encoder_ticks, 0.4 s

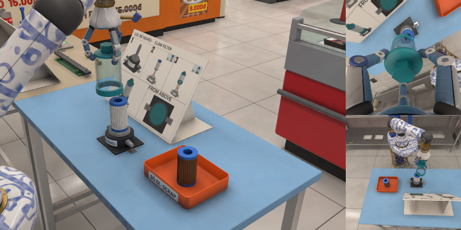R joints 38 45 74 70 -42 93 -157, 573 -3 1094, 0 0 -100, -100 -6 0, 70, tips 0 -43 146, 37 22 146, -37 22 146. Torso joints 508. Base. Camera -310 -701 1498, 78 41 -48, 48 -88 2
2483,2556,2885,2844,1564,3106,258,70,0,-43,146,37,22,146,-37,22,146,508,0,0,2048

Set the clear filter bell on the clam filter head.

2516,2558,2881,2841,1559,3109,250,55,0,-17,138,5,2,132,-4,2,132,508,0,0,2048
